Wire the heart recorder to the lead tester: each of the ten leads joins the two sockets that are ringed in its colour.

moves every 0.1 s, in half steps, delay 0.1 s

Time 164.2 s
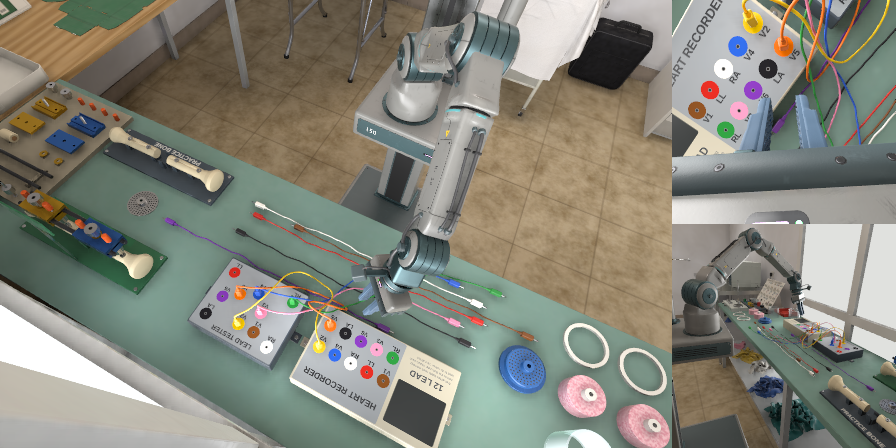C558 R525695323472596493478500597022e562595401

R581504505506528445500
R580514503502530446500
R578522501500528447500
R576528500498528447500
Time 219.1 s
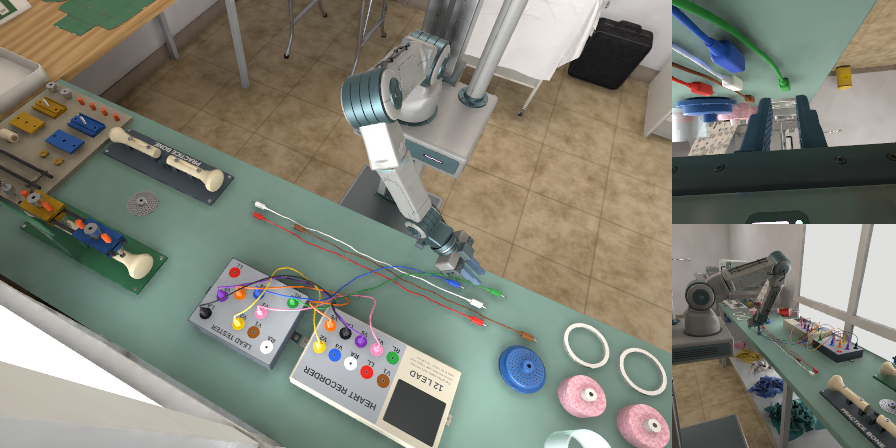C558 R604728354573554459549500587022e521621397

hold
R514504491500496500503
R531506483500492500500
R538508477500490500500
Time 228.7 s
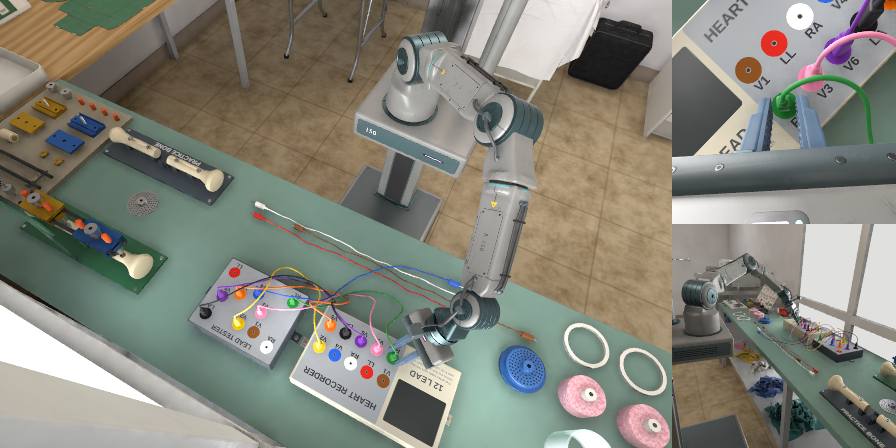C558 R542717301450584480463500593022e584625388

R521442512
R537416529503506493500
R545410545506512482500
R546424557511518467500
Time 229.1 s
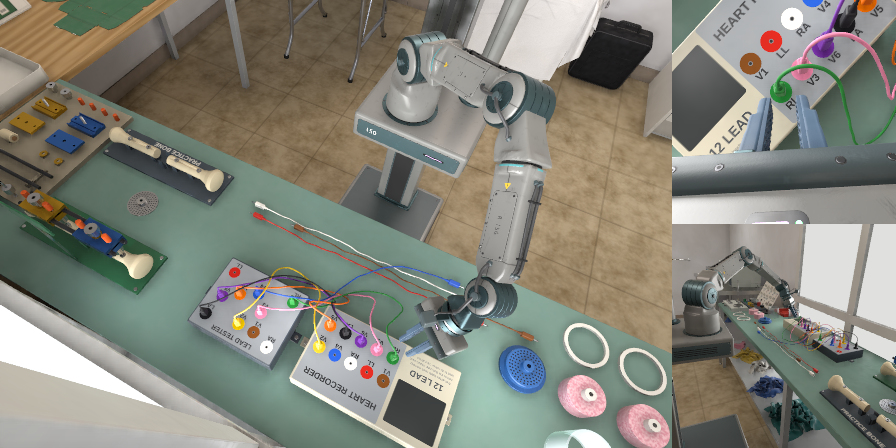C558 R548704305453586482465500594022e586616392

R541448565513524456500
R536472568513528450500
R534486570513528448500
R531496575509528447500
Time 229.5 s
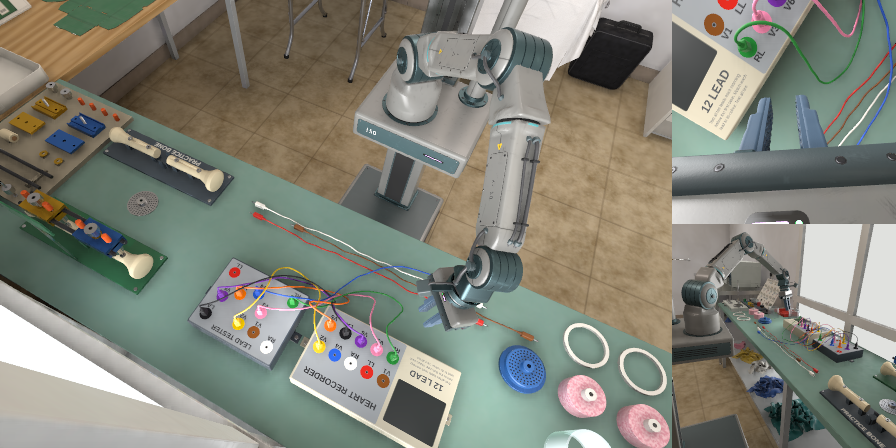C558 R557695321484599497484500599022e575597400

R529504575506528445500
R529514575502528446500
R526520572500530447500
R526526570498530445500
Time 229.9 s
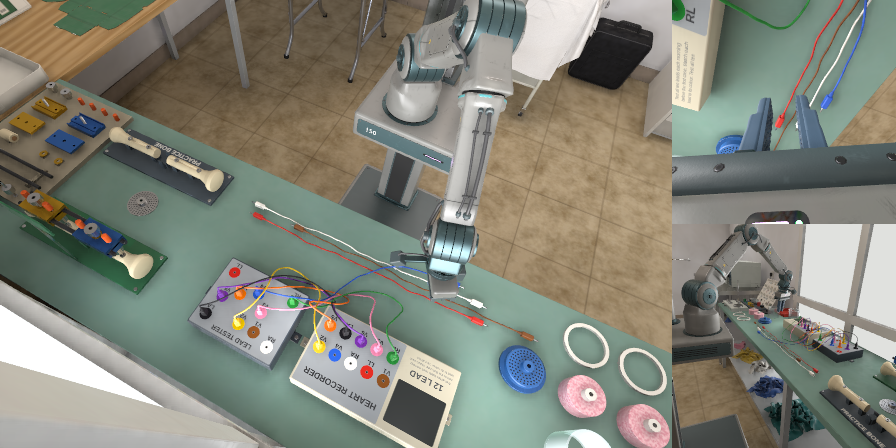C558 R563697336522598498505501600022e561588407

R525530568496528446500
R525538566492528446500
R524542562488528447500
R523550556486528448500
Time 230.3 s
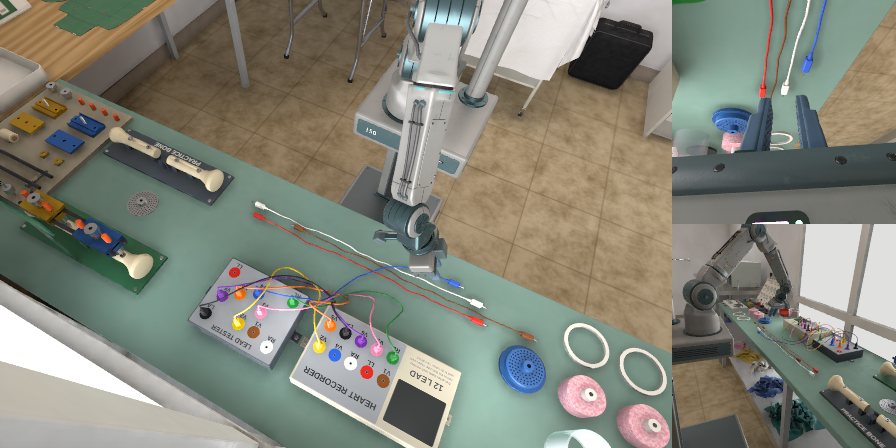C558 R568703348551585488522500597022e547586411

R523556550484528448500
R525568539484526454500e363592492
R525580529484524463500e377616482
R524580515488516476500
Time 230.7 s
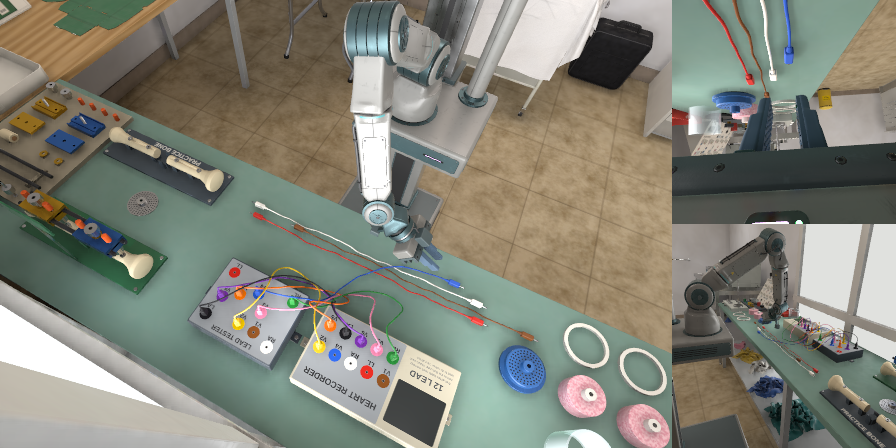C558 R573716358572561468540500592022e520597411

R519568504
R512540497
R504514499500500500500
hold
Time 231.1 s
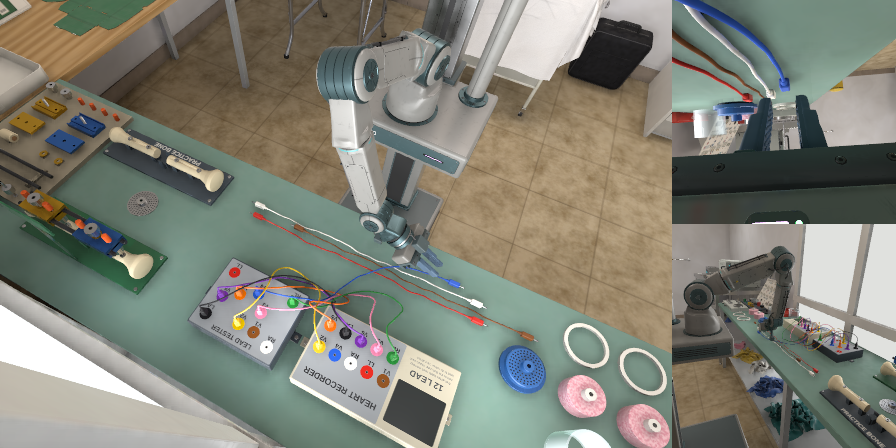C558 R576728359575555463545500590022e509615406

hold
R517504492500498500503
R533508484500496500500
R541510481500494500500
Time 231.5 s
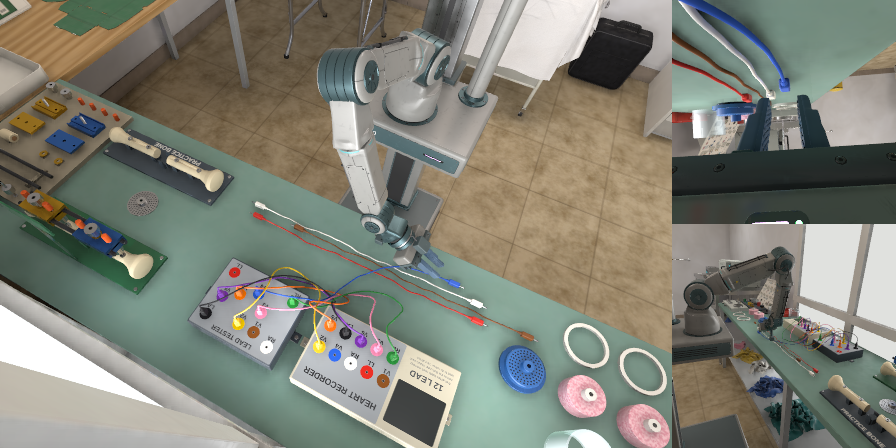C558 R579729357575554463543500590025e511617404

R539512481502494500500
R531518485
R526526488
R519526492
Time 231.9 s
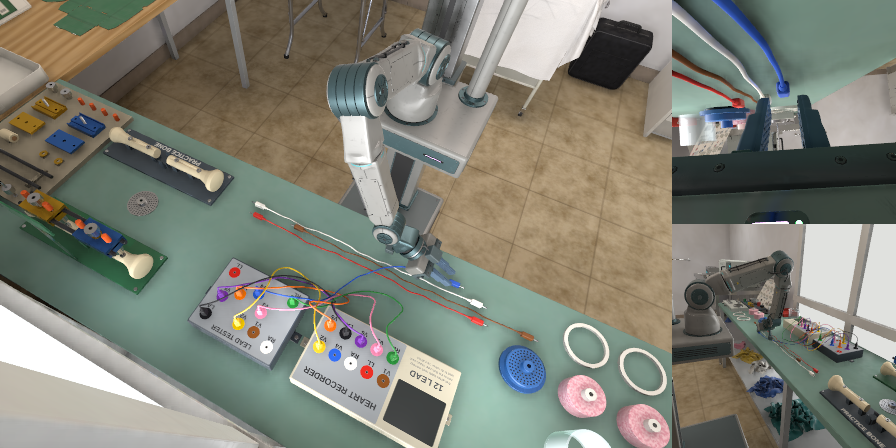C558 R586733354577555466541499591025e514621400

R513520495
R508510498
hold
R502502500500500500475
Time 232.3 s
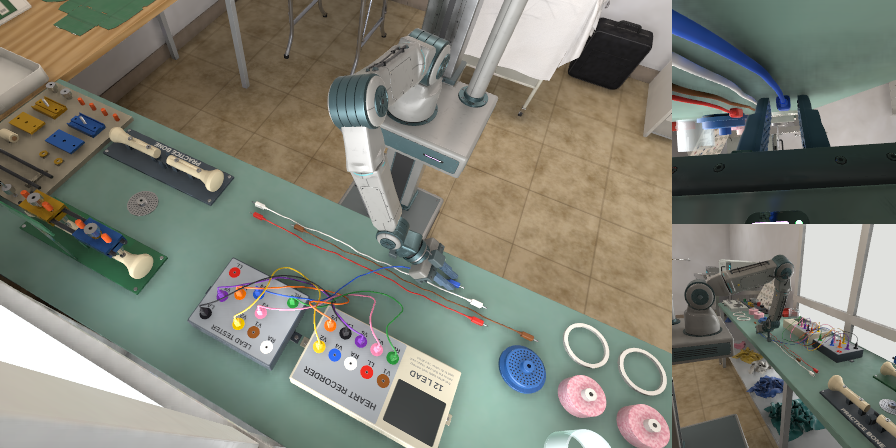C558 R588735353577554466541500591025e515624398

hold
hold
hold
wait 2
R500472500
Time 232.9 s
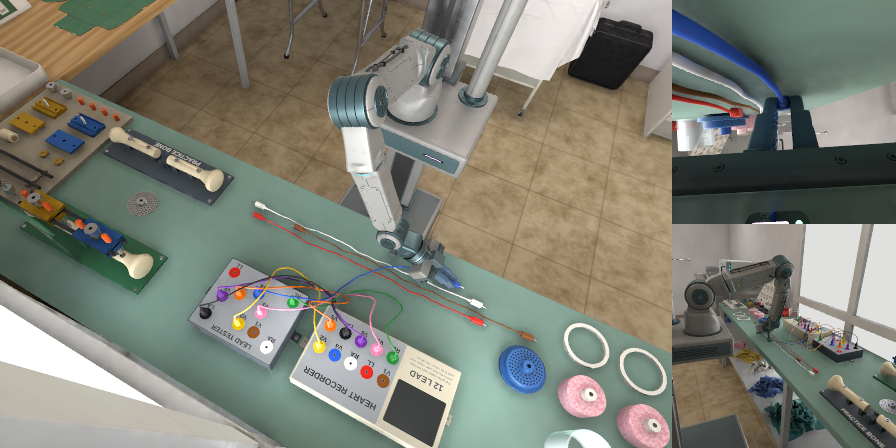C558 R588735353577554465541500591012e515624398

R495440497501498504500
R479412486505494513500
R462402478509490523500
R448410467514486534500
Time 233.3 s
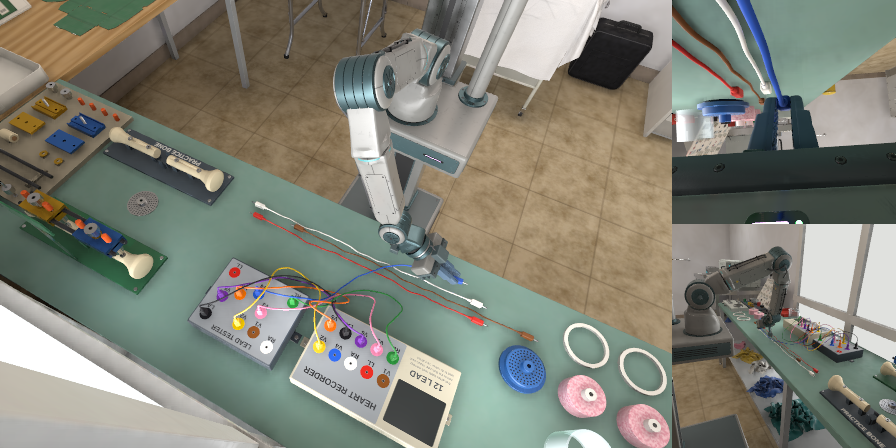C558 R585722351574560469539500592012e522605404

R438428461515482542500
R432442454517480548500
R426452453515480550500
R422458452514482552500
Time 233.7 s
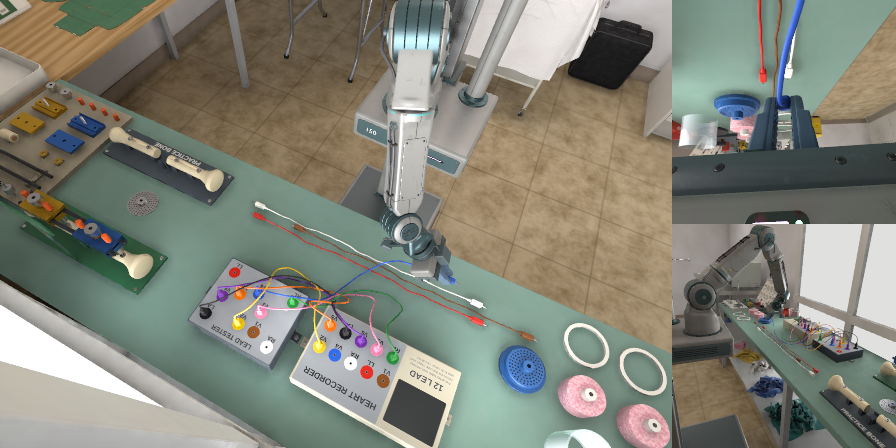C558 R572707343556582485527500596012e545590407

R419462450512482553500
R418468446509480551500
R416474447507480552500
R415480447505480552500
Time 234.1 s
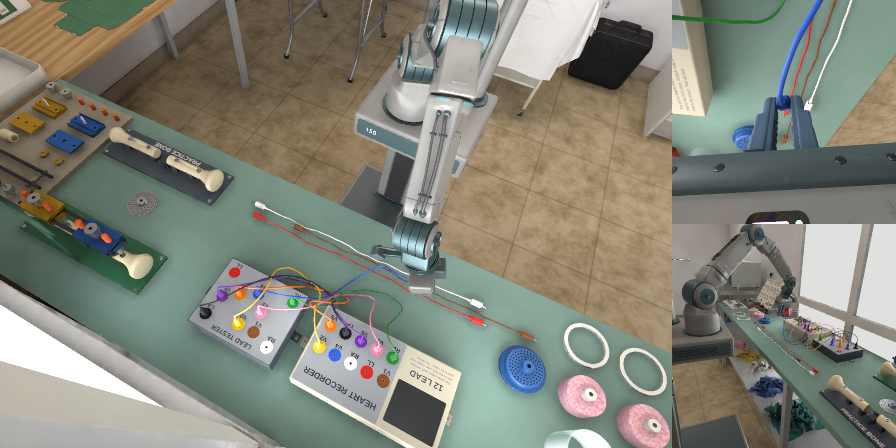C558 R556699332524597497514500599012e558592404

R416482447503480552500
R416486445503480552500
R414490445501480551500
R414496443499480551500
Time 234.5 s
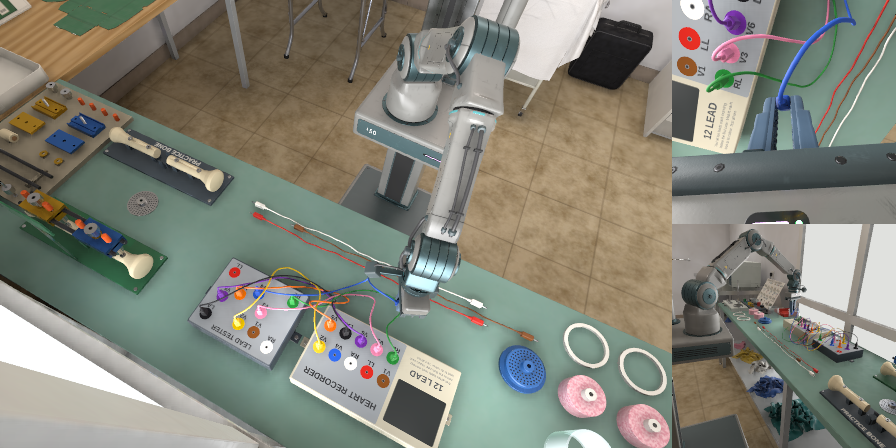C558 R540695322492600500502500600012e564598399

R412504444497480552500
R409516440496482548500
R407530441495484540500
R419556450496488528500
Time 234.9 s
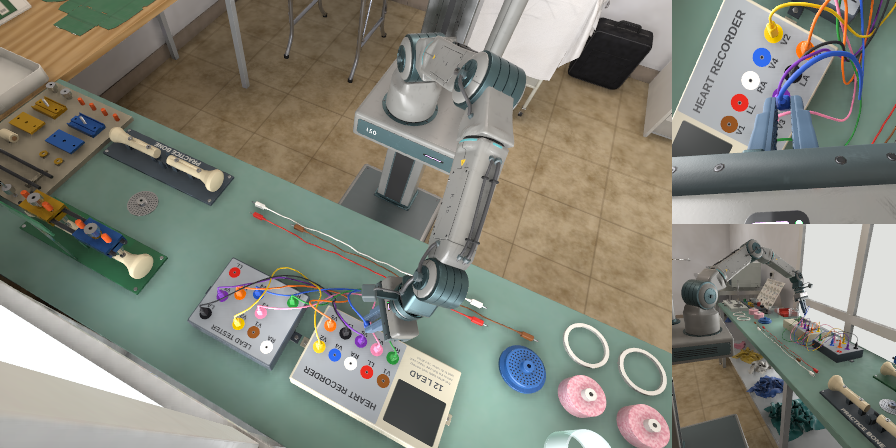C558 R520695309455589494487500599012e569614390

R438574462499492515500
R465574479
R486560493
R498534500
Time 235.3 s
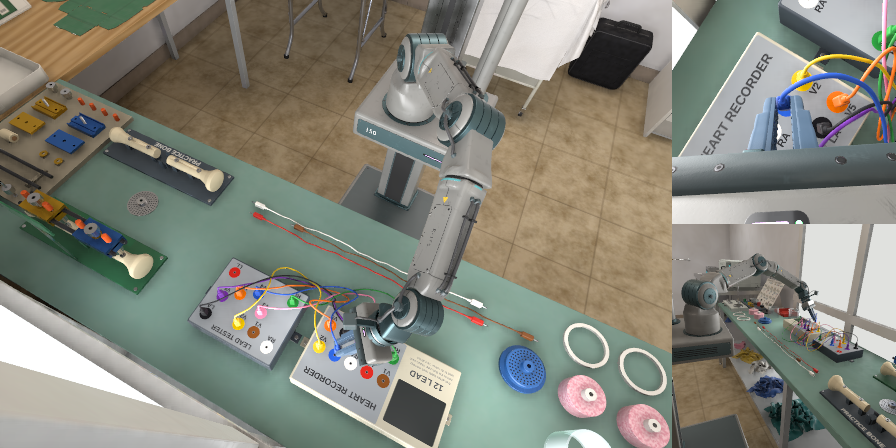C558 R509708302447584491483499598012e566627384

hold
R498502502
hold
hold
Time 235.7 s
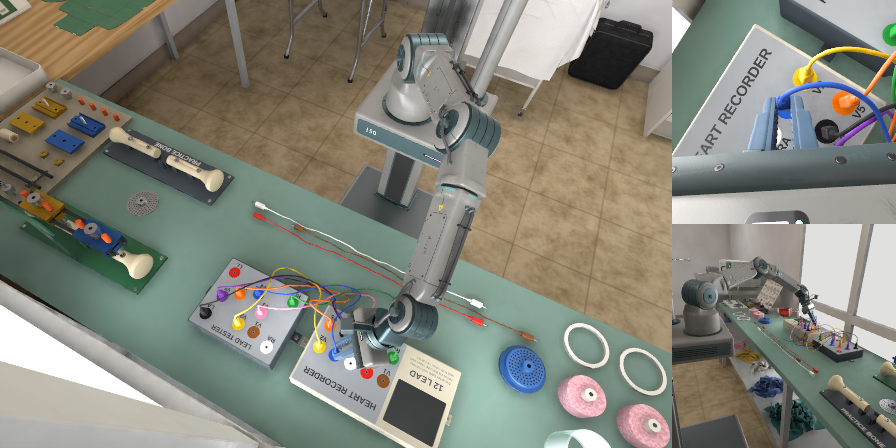C558 R509711302447584491482500598012e566628384

R500508502
R498514502
R498516502
R498514502
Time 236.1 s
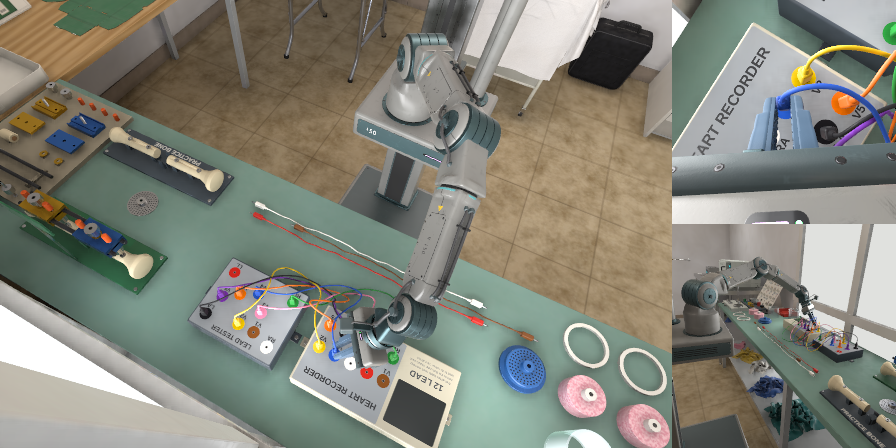C558 R509713302447584491482499598012e566629384

R500514502
R500516500
R498514500
hold
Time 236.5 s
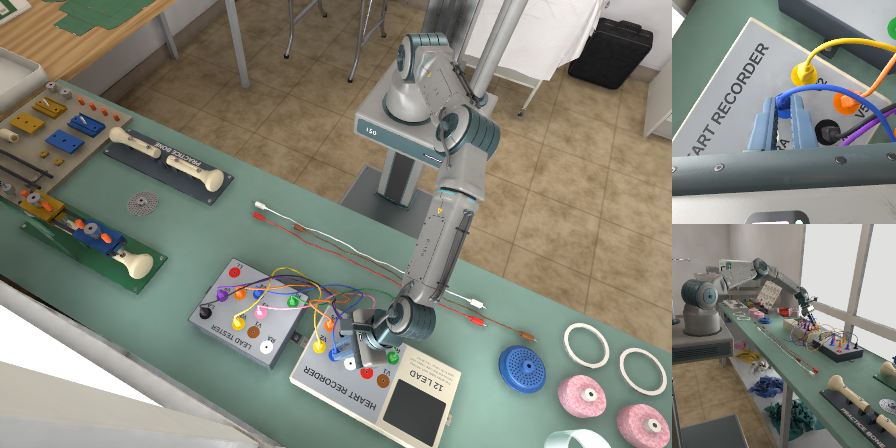C558 R509715302447584491482500598012e566630384

hold
R498514500
R498524500
R498530500
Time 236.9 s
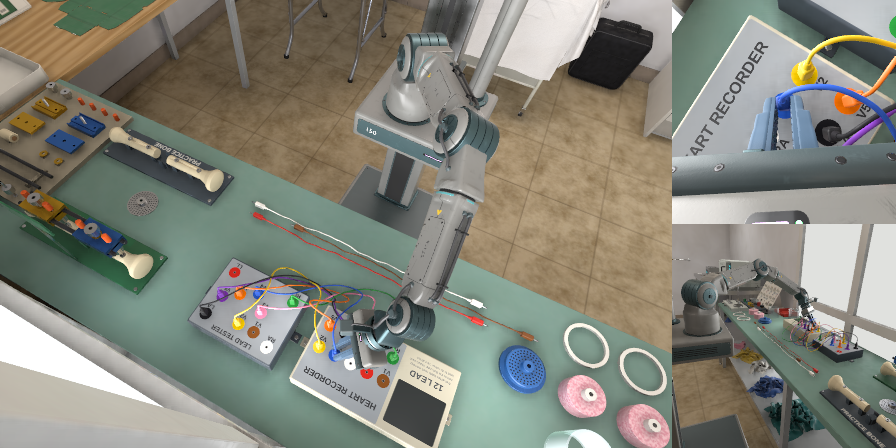C558 R509716302447584491482500598012e566631384

R498534500
hold
R498524500
R498512500502500498500
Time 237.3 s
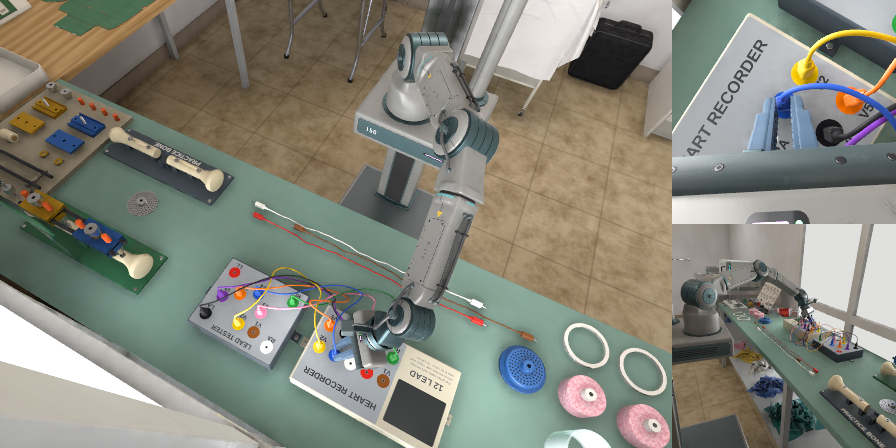C558 R509717302446584490482500598012e566632383

R498500500
R498498500
hold
hold
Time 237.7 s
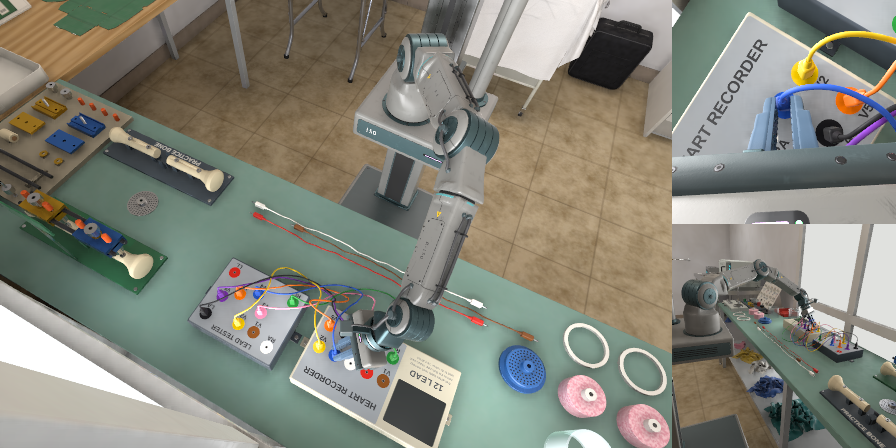C558 R509717302447584491482500598012e566631383

R498496500
hold
hold
R500500500
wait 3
R500500500500500500510
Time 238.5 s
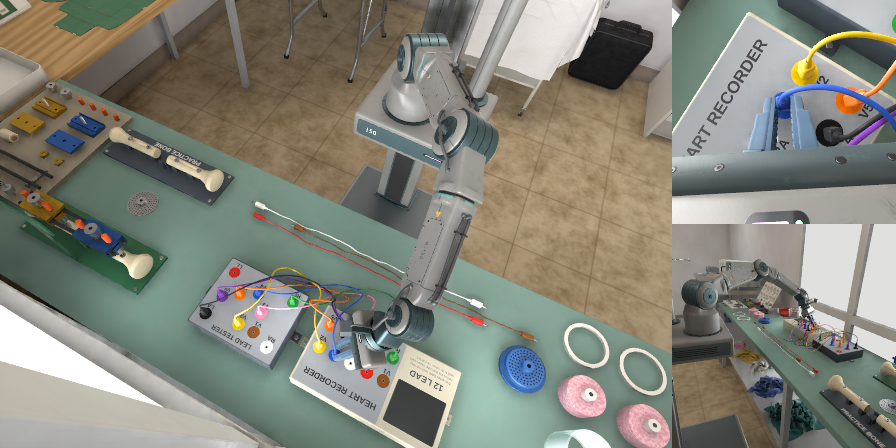C558 R509717302447584491483500598012e566631383

hold
hold
hold
R505488503
R513460505
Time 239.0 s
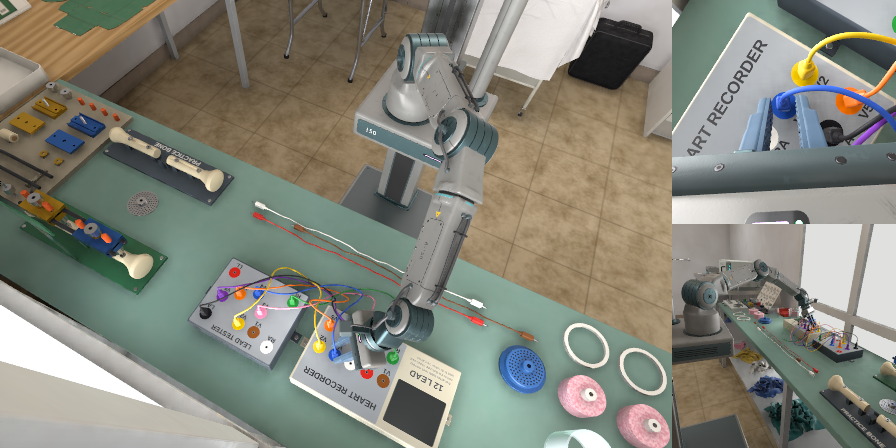C558 R509717302447584491483500598022e566631384

R520432518500498498500
R520412543501490494500
R512412565503480487500
R495434579506466480500
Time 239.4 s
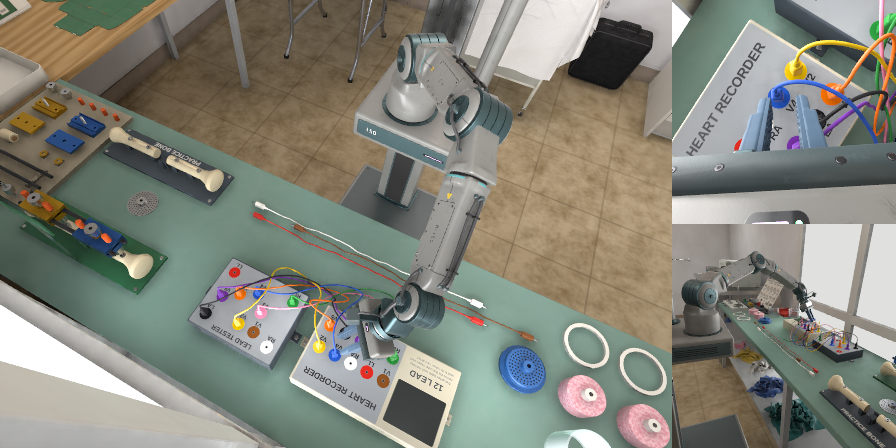C558 R513705306449585489480500598022e569618388

R483464582511456475500
R478482575514452472500
R478488566516450472500
R476494565517450474500
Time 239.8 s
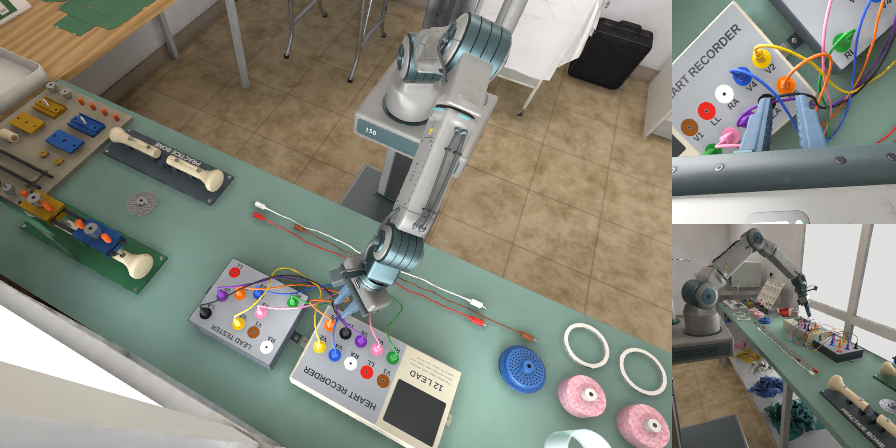C558 R510695323467593483452499588022e558594402

R474498565519450473500
R472500566523450476500
R471502564524450478500
R471506564527450482500
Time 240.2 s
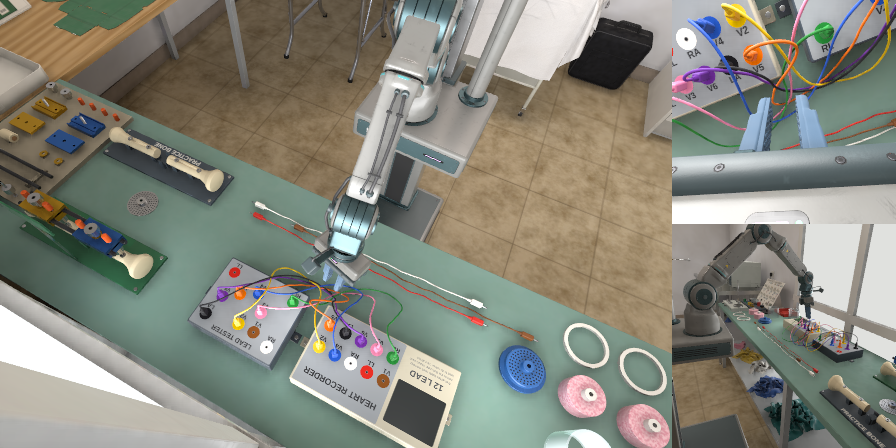C558 R505694337490599488424500565022e538588411

R472508566527450484500
R471508564530450487500
R469508564530450489500
R469512562531450493500
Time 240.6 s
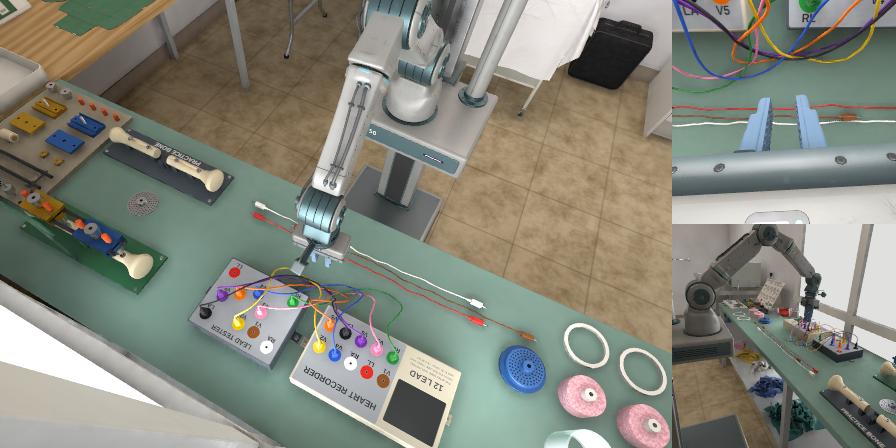C558 R498696352502599510404500528022e526591414

R467514563530452495500
R469514562531452499500
R467514563531450501500
R466516561531450503500
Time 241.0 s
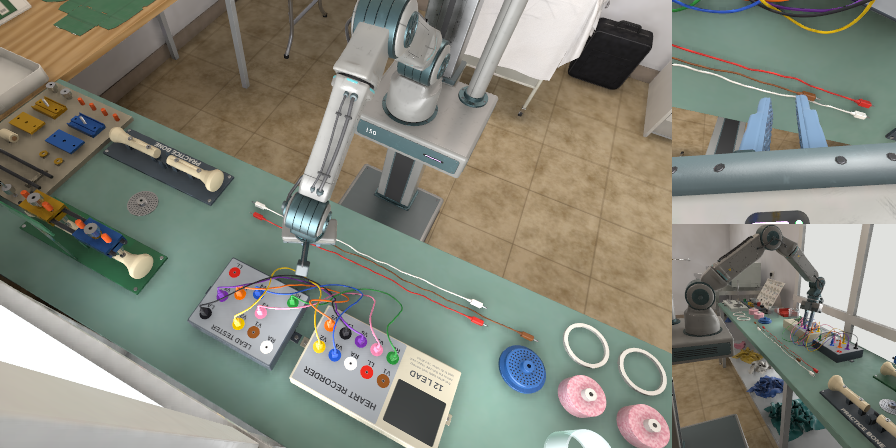C558 R491699365497595532400500493022e523594412

R466518561530450508500
R468520560529450512500
R468520558528450514500
R466522557526450515500
